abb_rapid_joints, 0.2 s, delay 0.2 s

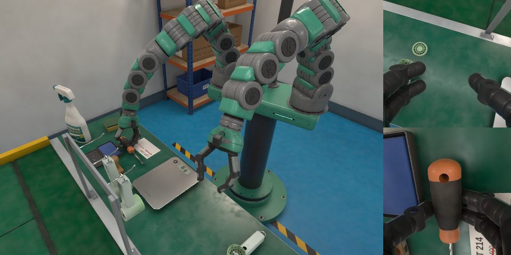R joints 40 12 -29 23 70 13 149, 663 -384 26, 26 -8 -96, -92 27 -27, 25, tips 0 -21 145, 12 21 147, -12 20 147. L joints -35 10 23 18 120 -14 -56, 805 126 241, 57 1 -82, 1 -100 0, 47, tips 0 33 145, 12 -32 147, -12 -32 147. Camera 1198 333 756, -66 -45 -61, -56 83 -1
T_ROB_R: MoveAbsJ [39.7,12.1,-29.4,22.8,69.6,13.1,148.5], vmax, fine, tool0;
T_ROB_R: g_MoveTo 24.8;
T_ROB_R: Set_thumb [0.0,-21.2,144.5];
T_ROB_R: Set_index [11.5,21.2,146.6];
T_ROB_R: Set_middle [-11.5,20.3,146.7];
T_ROB_L: MoveAbsJ [-35.2,9.9,22.6,18.1,120.4,-14.1,-56.4], vmax, fine, tool0;
T_ROB_L: g_MoveTo 47.4;
T_ROB_L: Set_thumb [0.0,32.7,145.3];
T_ROB_L: Set_index [11.5,-31.7,146.9];
T_ROB_L: Set_middle [-11.5,-31.8,146.9];

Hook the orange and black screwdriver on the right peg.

T_ROB_R: MoveAbsJ [40.8,10.4,-29.3,22.3,66.8,15.1,151.3], vmax, fine, tool0;
T_ROB_R: g_MoveTo 10.2;
T_ROB_R: Set_thumb [0.0,7.9,129.7];
T_ROB_R: Set_index [11.5,-3.8,136.6];
T_ROB_R: Set_middle [-11.5,-3.7,136.7];
T_ROB_L: g_MoveTo 47.0;
T_ROB_L: Set_thumb [0.0,32.2,145.3];
T_ROB_L: Set_index [11.5,-31.8,146.8];
T_ROB_L: Set_middle [-11.5,-31.9,146.9];
